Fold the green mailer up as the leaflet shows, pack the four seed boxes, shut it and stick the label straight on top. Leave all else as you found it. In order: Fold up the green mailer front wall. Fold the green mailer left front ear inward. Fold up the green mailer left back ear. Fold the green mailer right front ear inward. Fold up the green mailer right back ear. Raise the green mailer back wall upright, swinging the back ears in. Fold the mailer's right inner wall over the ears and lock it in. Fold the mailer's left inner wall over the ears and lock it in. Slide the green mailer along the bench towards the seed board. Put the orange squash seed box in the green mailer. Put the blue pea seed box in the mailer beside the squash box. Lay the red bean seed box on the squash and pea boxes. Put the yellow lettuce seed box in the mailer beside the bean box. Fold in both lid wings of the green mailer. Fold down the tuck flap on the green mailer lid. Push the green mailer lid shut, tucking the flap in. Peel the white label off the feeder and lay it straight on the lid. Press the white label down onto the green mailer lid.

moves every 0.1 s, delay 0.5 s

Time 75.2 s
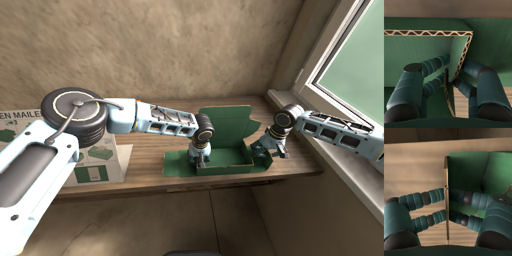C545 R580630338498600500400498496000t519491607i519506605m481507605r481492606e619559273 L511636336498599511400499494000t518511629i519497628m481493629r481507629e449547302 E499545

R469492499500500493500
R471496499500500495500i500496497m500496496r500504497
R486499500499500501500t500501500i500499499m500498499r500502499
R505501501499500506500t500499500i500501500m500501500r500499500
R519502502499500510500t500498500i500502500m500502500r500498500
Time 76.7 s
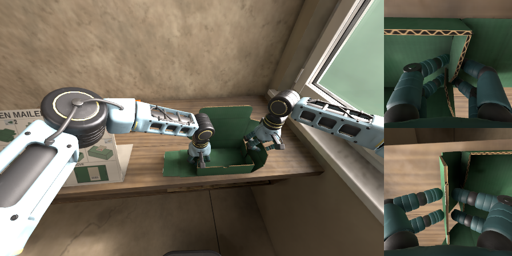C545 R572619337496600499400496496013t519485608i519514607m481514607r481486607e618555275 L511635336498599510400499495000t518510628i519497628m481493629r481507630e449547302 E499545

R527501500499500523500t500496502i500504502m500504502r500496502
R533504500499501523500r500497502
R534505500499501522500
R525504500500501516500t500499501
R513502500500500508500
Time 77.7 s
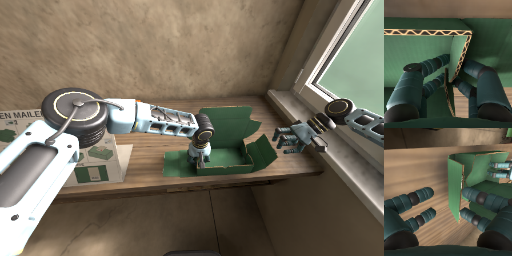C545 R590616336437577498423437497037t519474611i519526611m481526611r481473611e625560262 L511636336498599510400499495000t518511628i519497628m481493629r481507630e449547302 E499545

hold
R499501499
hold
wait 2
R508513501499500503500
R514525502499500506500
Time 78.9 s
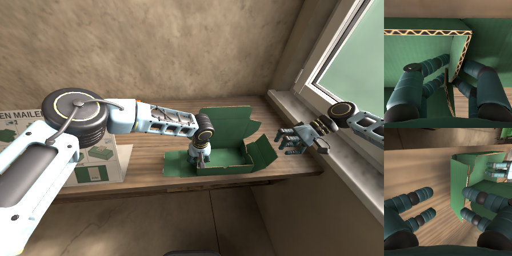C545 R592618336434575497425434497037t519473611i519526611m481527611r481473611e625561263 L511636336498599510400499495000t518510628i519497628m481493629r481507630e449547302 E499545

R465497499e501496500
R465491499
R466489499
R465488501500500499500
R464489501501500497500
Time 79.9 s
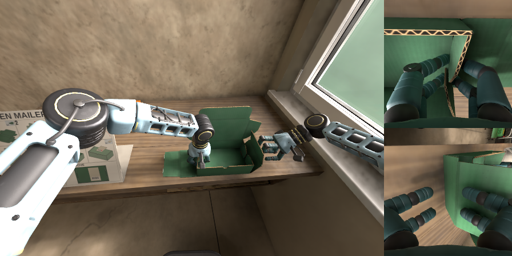C545 R573626336429570497430429497037t519473611i519526611m481526611r481473611e623565266 L511636336498599510400499495000t518510628i519497628m481493629r481507630e449548302 E499545

R489515511523507464500i500500501m500499500r500501500
R496513511521505472500t500503499i500495498m500496499r500504499
R500512510517503481500i500493497m500495498r500505498
R502512509514502486500t500503499i500494497
R503512508512501489500t500503498i500495498m500497497r500504497
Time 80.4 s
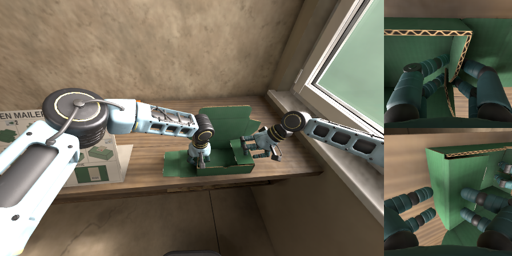C545 R560627338458590511409459496036t519473611i519525609m481527611r481473611e622560268 L511636336498599511400499495000t518511628i519497628m481493629r481507630e449547302 E499545

R504512507509501492500t500503498i500496500m500497498
R504511505507500496500t500504497i500493499m500495497r500505497
R505511503505500499500t500504498i500493499m500495498r500505498
R505510503505500500500t500504498i500493498m500495498r500506498
R506508502505500500500m500496499
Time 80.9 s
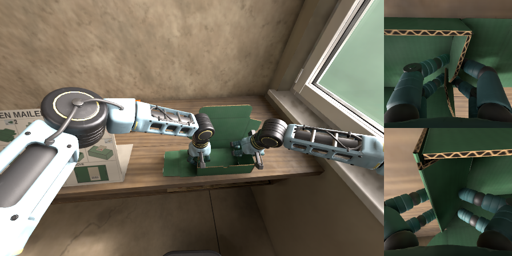C545 R560632342493593537400494495029t519476610i519521607m481522609r481477609e619558274 L511635336499599511400499494000t518510628i519497628m481493629r481507630e449547302 E499545

R506507500505500500500t500502499i500494499m500497499r500505498
R506507500t500502499m500497499 L503512499
R506508500502500500500i500494499r500504498
Rt500502499m500498499r500504498
Ri500494498
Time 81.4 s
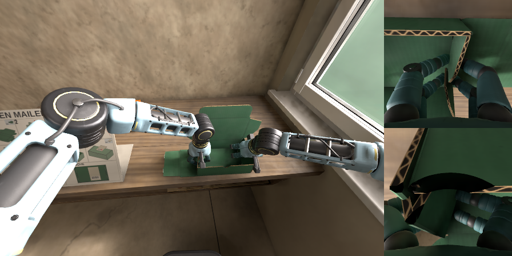C545 R561635344497589546400499496018t519481607i519515606m481517606r481482607e619560275 L511635336499599511400499494000t518510628i519497628m481493629r481507630e450547302 E499545

hold
hold
Rt500503498i500493497m500497498r500505497
R505505501i500492497m500496498
R505504501t500503497m500496497r500506496
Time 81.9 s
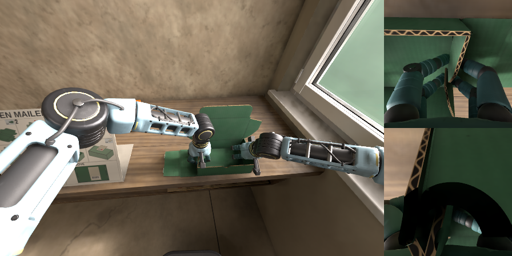C545 R562636344498587550400499496014t519483607i519513605m481513605r481485605e620561273 L511635336499599511400499494000t518510628i519496628m481493629r481507630e450547302 E499545

R505503500i500492496
R505502500t500503497i500491496m500497498r500506497
Ri500491495r500507496
Ri500490495m500496498
Rt500504496i500490494m500495497r500507495
Rm500495496r500508495
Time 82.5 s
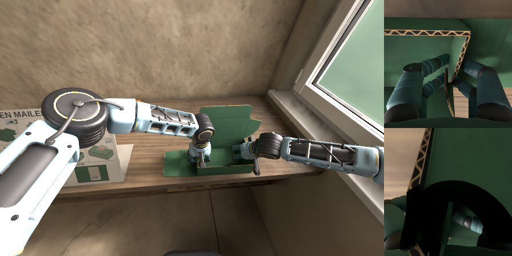C545 R562636345498587550400500496012t519484607i519512605m481511604r481486605e620561273 L511635336499599511400499494000t518510628i519496628m481493629r481507630e450547302 E499545

Ri500489493m500495496r500508494
Rr500509494
Rt500504495i500488492m500494495
Rt500505495r500510493
R504503501i500488491m500493495
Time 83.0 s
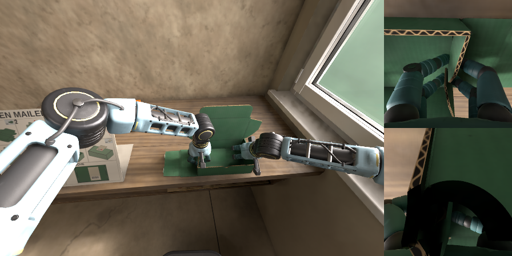C545 R562636344498587550400500497010t519485606i519512605m481510604r481487605e620561273 L511635336499599511400499495000t518510628i519496628m481493629r481507630e450547302 E499545

R504506501t500504496i500489493m500495496r500508494
R503508500t500502497i500491495m500497498r500506496
R503510500t500501498i500493496m500499499r500504498
R503511500t500500498i500494497m500500499r500503498 L502512499
R504513500i500496498
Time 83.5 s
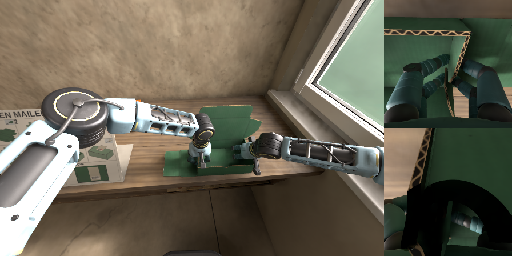C545 R562636344498587550400500497009t519486606i519511605m481510604r481487605e620561273 L511635336499599511400499495000t518510628i519496628m481493629r481507630e450547302 E499545

R504515501m500501500r500503499
R504517501t500500499m500501501r500502500
R504517501i500498500
Rm500501501
Rt500505498i500495499m500497500r500507498
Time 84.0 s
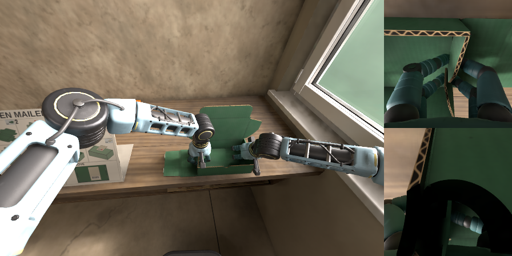C545 R563637345498587549400500497009t519485606i519510604m481510603r481487604e620562274 L511635336499599511400500494000t518510628i519496628m481493629r481507630e450547303 E499545

Ri500495499
Rr500507498
hold
hold
R504510503t500507495i500491494m500494495r500512493
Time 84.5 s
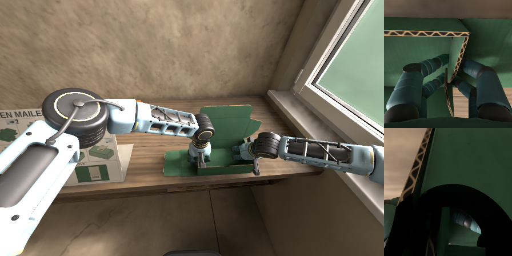C545 R563638344499588547400501497009t519484607i519509604m481511604r481486605e619562275 L511635336499599511400500494000t518509628i519496628m481493629r481507630e450548303 E499545

R504505503i500491493m500493494
R503502503t500502499i500497498m500498499r500504498
R503499502t500499500i500501500m500501501r500499500
R503497502
R503497502t500501501i500500502m500500503r500501501
Rt500507496i500490495m500491496r500511494
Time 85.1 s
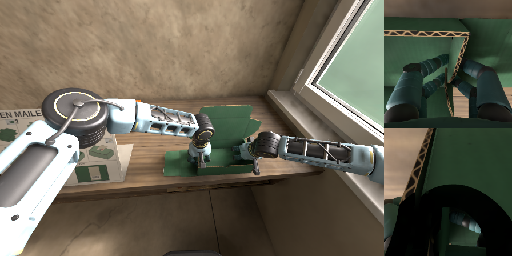C545 R563638344500589546400501497004t519486606i519506605m481508604r481487605e619562275 L511635336499599511400500494000t518509628i519496628m481493629r481507630e450547303 E499545

Rt500512491i500483486m500484487r500518486
Rt500513490i500481481m500482482r500519483
R502501501r500518484
hold
Rt500511492
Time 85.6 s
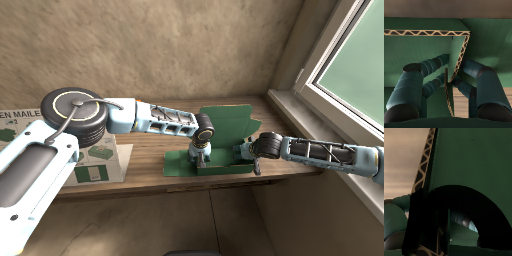C545 R563637344499587549400500496007t519486607i519509606m481509606r481486606e619562273 L511635336499599511400499494000t518510628i519496628m481493629r481507630e449547302 E499545

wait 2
R502503501t500508494i500485486m500486486r500515488
R502505501t500506497i500488490m500489490r500511492
R502507501t500503499i500492494m500492494r500507496
R502509501t500501501i500494496m500495496r500505498
R502511501t500500501i500496497m500496497r500503499
R502513501t500500501i500496498m500497497r500502499
R503515501t500501499i500498499m500499500
R503517501t500501499i500499500m500500501r500502500
